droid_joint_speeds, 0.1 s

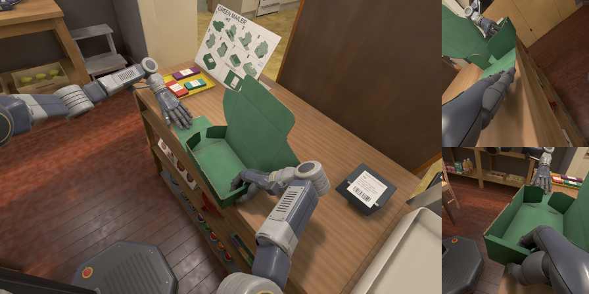R joints 24 72 -72 39 109 -99 -60, 513 -135 888, -48 3 -88, 7 100 -1, 4, tips 16 39 124, 20 58 124, 4 58 124, -13 57 121, -28 56 109. L joints 45 61 -52 37 93 -95 -100, 542 315 828, 3 -21 -98, -9 97 -22, 29, tips 56 -104 74, 27 -144 97, 4 -153 102, -18 -145 98, -40 -123 85. Torso joints 546. Base. Camera 262 -302 1485, 44 46 -77, 78 -62 7

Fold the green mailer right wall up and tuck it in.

[0.02, -0.01, 0.00, 0.03, 0.00, -0.01, 0.04, 0.93, 0.000, 0.000, 0.000, 0.001, 0.011, 0.001, -0.001, 0.010, 0.000, 0.000, 0.009, 0.000, 0.002, 0.016, 0.000, 0.01, 0.00, 0.00, 0.02, 0.00, 0.00, 0.01, 0.85, 0.000, 0.000, 0.000, 0.000, 0.000, 0.000, 0.000, 0.000, 0.000, 0.000, 0.000, 0.000, 0.000, 0.000, 0.000, 0.000, 0.000, 0.000, 0.00]
